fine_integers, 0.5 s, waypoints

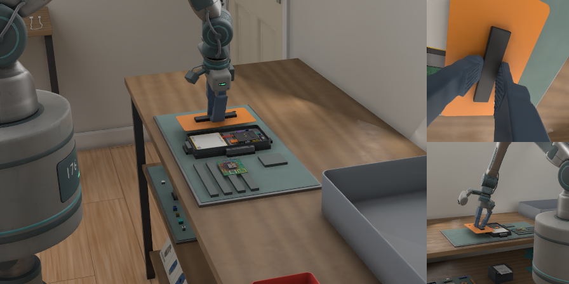R 449 375 61, -8 25 -96, -31 91 26, 21. Base. Camera 574 -1356 706, -7 92 -39, 100 6 -4
44913,37461,6127,5055,-30329,-4095,2140,0,0,0

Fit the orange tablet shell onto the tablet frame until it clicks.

47949,29129,6142,4807,-30379,-4057,1178,-2,15,1
